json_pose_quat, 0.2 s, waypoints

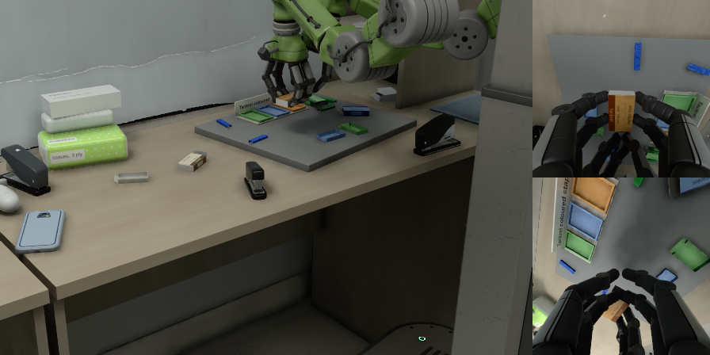R 450 -10 118, 16 22 -96, -87 -42 -24, 3, tips 18 -10 146, 18 9 147, -18 9 147, -18 -9 146. L 441 61 112, 0 -7 -100, 100 0 0, 32, tips 18 24 146, 18 -24 146, -18 -24 146, -18 23 146. Base. Camera -645 1334 625, 62 -68 -39, -74 -67 1
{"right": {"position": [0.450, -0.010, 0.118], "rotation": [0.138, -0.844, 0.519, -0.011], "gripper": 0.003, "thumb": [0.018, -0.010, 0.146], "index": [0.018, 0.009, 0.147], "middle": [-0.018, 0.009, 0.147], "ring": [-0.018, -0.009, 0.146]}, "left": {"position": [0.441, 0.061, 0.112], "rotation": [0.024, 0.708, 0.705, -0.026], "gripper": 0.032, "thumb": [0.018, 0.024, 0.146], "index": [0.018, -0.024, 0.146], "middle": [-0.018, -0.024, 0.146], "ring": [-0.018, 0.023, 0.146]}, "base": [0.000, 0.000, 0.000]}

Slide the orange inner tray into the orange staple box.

{"right": {"position": [0.445, -0.008, 0.122], "rotation": [0.135, -0.794, 0.593, -0.023], "ring": [-0.018, -0.010, 0.147]}, "left": {"position": [0.441, 0.060, 0.113], "rotation": [0.021, 0.709, 0.705, -0.022], "gripper": 0.017, "thumb": [0.018, 0.017, 0.144], "index": [0.018, -0.012, 0.142], "middle": [-0.018, -0.012, 0.142], "ring": [-0.018, 0.010, 0.141]}}
